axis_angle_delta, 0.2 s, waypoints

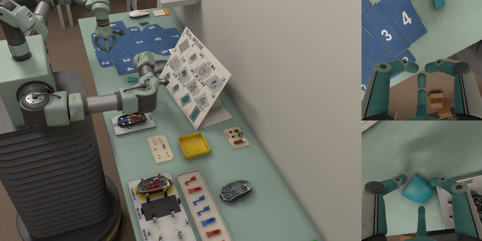R 492 45 27, 4 2 -100, -74 -67 -4, 76, tips 0 -41 147, 25 14 146, -60 34 147. L 373 374 131, 0 0 -100, -8 -100 1, 14, tips 0 15 132, 13 -8 132, -13 -7 133. Base. Camera 185 -1222 1175, 25 67 -70, 94 -33 1

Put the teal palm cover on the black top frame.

right position: -0.1 -0.1 -1.1; rotation: 0.39 -0.90 0.21 0.1; gripper: 7.7; thumb: 0.0 0.0 0.0; index: 0.0 0.0 0.0; middle: 0.0 0.0 0.0
left position: 0.0 0.0 0.0; gripper: 1.4; index: 0.0 0.0 0.0; middle: 0.0 0.0 0.0
base: 0.0 0.0 0.0
